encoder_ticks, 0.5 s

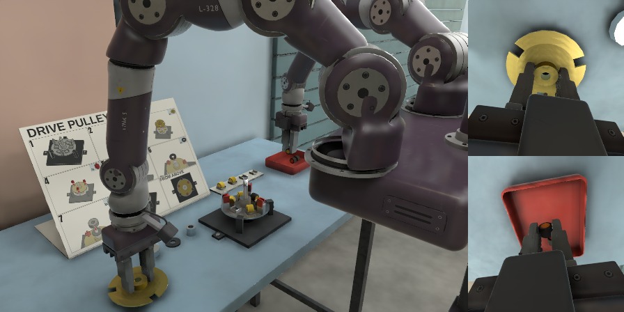R joints 17 55 24 67 1 34 -109, 516 -323 908, 0 1 -100, 100 3 0, 19. L joints 32 46 34 90 0 11 -32, 367 377 869, -1 0 -100, 0 -100 0, 34. Torso joints 827. Base. Camera -162 676 1344, 64 -68 -36, -73 -68 0
2237,2674,2323,2807,2055,2438,812,19,2409,2575,2431,3069,2051,2168,1687,34,827,0,0,2048

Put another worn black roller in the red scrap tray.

2242,2682,2319,2797,2049,2437,829,9,2408,2574,2431,3070,2050,2169,1688,0,827,0,0,2048
